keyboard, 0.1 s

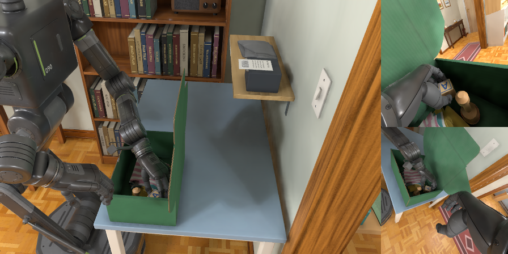R -233 588 463, 0 100 0, 86 0 52, 44, tips 15 17 124, 21 76 125, 4 76 125, -13 77 121, -28 79 110. L -102 790 634, 6 92 -38, -74 29 60, 36, tips 14 -23 124, 20 -74 125, 5 -74 125, -12 -70 122, -28 -71 110. Base. Camera 1623, 1 62 78, 100 -1 0

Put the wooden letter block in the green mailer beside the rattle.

R> x1 L> f1 x14
